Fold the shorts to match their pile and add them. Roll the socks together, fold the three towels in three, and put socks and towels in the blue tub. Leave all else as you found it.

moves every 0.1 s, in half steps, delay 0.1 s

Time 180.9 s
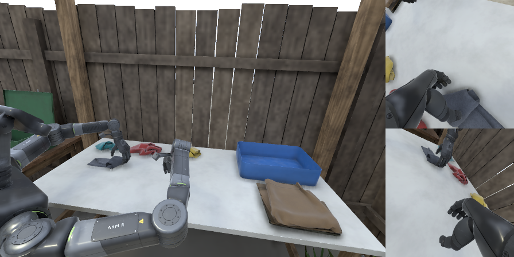C520 R471631438500600500454500589058t515510624i521583625m504583625r487583622l472586609e484602343 L382645496460591514414458530073t515497625i521409626m504409626r487409621l473407608e312595466

L496508498500496500500e500498500
L494514500501494498500
L494516500501494498500
L494518500501494498500
L494516500499494497500
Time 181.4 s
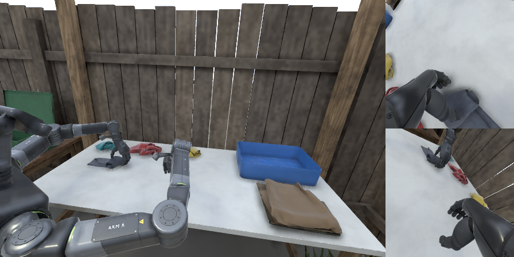C520 R471631438500600500454500589058t515510624i521583625m504583625r487583622l472586609e485602343 L382649496460591512413459526073t515497625i521409626m504409626r487409621l473407608e311596467

L494512500499494497500
L496506498
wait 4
L498498499
hold
hold
L498498499
L496498498t500496500i500504500m500505500r500506500l500505501
L496500500
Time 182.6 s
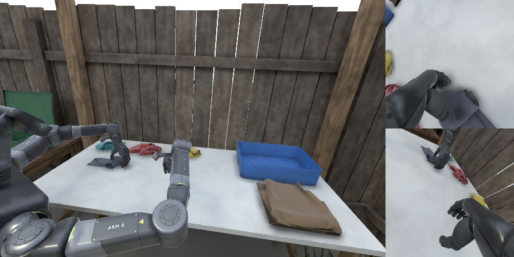C520 R471631438500600500454500589058t515510624i521583625m504583625r487583622l472586609e485602343 L381652496461591511412460524073t515497625i521409626m504409626r487409621l473407608e309597467

L494500500501500503500t500496500i500504500m500505500r500506500l500504501
L493500501t500496500i500504500m500505500r500505500l500506500
L494500500t500496500i500505500m500505500r500505500
L494500500t500496500m500505500r500505500
L494500500t500496500i500505500m500505500r500505500l499505500
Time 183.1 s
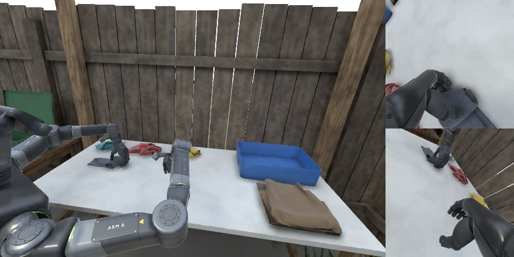C520 R471631438500600500454500589058t515510624i521583625m504583625r487583622l472586609e485602343 L380652496460591511412458524060t515492625i521416626m504417626r487418621l473417609e309597467

L494500500501500503500t500496500i500505500m500505500r500505500l500505500
L494500500t500496500i500505500m500506500r500505500l500506500
L494500500t500496500i500505500m500506500r500505500l500505500
L493500501t500496500i500505500m500506500r500505500l500505500
L493502501t500495500i500505500m500506500r500505500l500505500
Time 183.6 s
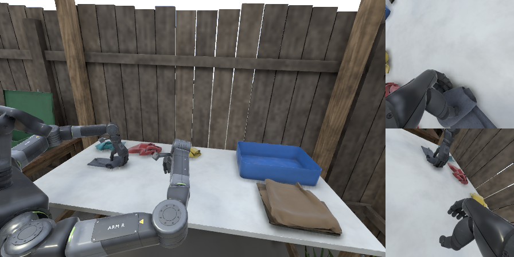C520 R471631438500600500454500589058t515510624i521583625m504583625r487583622l472586609e485602343 L378653497459590511413457524046t515486625i521424626m504426626r487426621l472425609e308598467

L494500500501500503500t500495500i500505500m500506500r500505500l500505500
L494500500t500495500i500506500m500506500r500504500l500505500
L494500500t499495500i500506500m500506500r500504500l500505500
L494502500t499494500i500506500m500506500r500505500l500505500
L494502500t500494500i500506500m500506500l500505500
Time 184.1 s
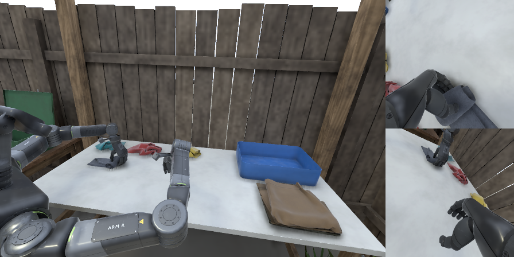C520 R471631438500600500454500589058t515510624i521583625m504583625r487583622l472586609e485602343 L377653497458590512413456524030t515479625i521433626m504435626r487433621l472433609e308598467

L494500500499500502500t500494500i500506500m500506500r500505500l500505500
L494500500t500493500i500506500m500506500r500505500l500505500
L494502500501500503500t500493499i500506499m500506499r500505500l500505500
L494502500t500493499i500506499m500507499r500505500l500505500
L494502500t500493499i500506500m500506499r500505500l500505500
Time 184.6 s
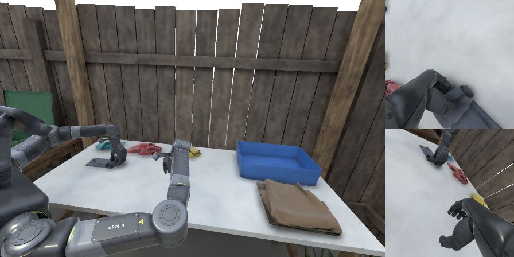C520 R471631438500600500454500589058t515510624i521583625m504583625r487583622l472586609e485602343 L376654497457589512414455524016t515473625i521441626m504443626r487440621l472440609e308598467

L493502501m500506499r500505500l500505500
L493502501t500498500i500506500m500506500r500505500l501505500
L493502501501500503500i500507499m500506499r500505500l501505500
L492502499i500508498m500506499r500505500l500505500
L492504499t500491498i500504498m500502498r500506500
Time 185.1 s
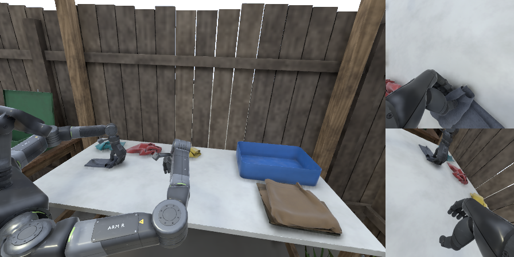C520 R471631438500600500454500589058t515510624i521583625m504583625r487583622l472586609e485602343 L375654498455589512415454524010t515474626i521447626m504450626r487448622l473448609e307598467

L491504501t501483496i499506498m500503498l500502500
Lt501476493i499508496m500505497
Lt502475493i499511496
hold
hold
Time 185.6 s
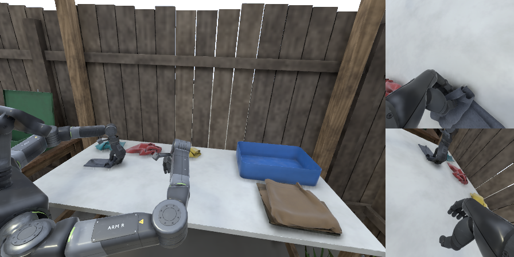C520 R471631438500600500454500589058t515510624i521583625m504583625r487583622l472586609e485602343 L374655498455588513415453523007t515471625i522449626m503450626r487451622l472451609e306598467

Lm501507497
Lt502476493
Li498511496
hold
hold
Lt502475492i498512495m501508496
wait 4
L496496500498500495500
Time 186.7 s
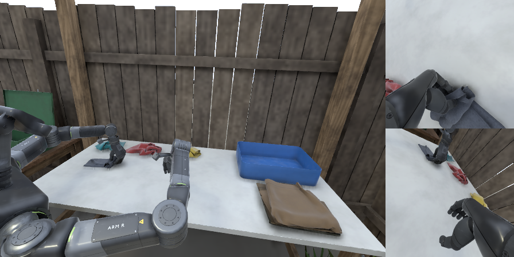C520 R471631438500600500454500589058t515510624i521583625m504583625r487583622l472586609e485602343 L374655498455588513415453523006t515471626i523450626m504451626r487451622l472451609e307598467

L494488500496498488500
L491480501493496480500
L491474501494496474500e458500496
L488472502492496468500
L487470501492496466500
